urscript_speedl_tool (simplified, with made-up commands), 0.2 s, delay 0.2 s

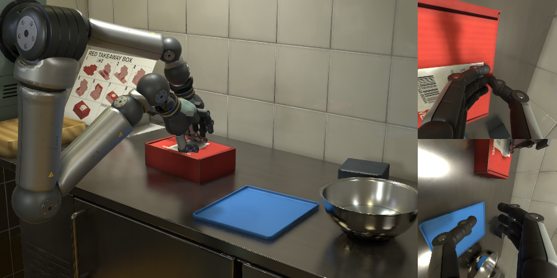R -26 449 1562, 43 67 61, 33 -74 58, 39, tips 0 -29 145, 23 27 146, 0 28 146, -23 28 146. L -26 539 1898, 28 92 28, 65 -40 65, 0, tips 0 9 145, 23 -4 146, 0 -5 146, -23 -4 146. Base. Camera 632, 0 28 96, 100 0 0

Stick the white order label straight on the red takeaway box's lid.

right: speedl(in_tool([0.000, 0.000, 0.000, 0.00, 0.00, 0.00]), a=5)
right: rq_move(176)
right: set_thumb([0.000, 0.000, 0.000])
right: set_index([0.000, 0.000, 0.000])
right: set_middle([0.000, 0.000, 0.000])
right: set_ring([0.000, 0.000, 0.000])
left: speedl(in_tool([0.012, -0.019, -0.046, 0.06, -0.03, -0.01]), a=5)
left: rq_move(255)
left: set_thumb([0.000, 0.000, 0.000])
left: set_index([0.000, 0.000, 0.000])
left: set_middle([0.000, -0.006, -0.002])
left: set_ring([0.000, 0.000, 0.000])
set_base([0.000, 0.000, 0.00])
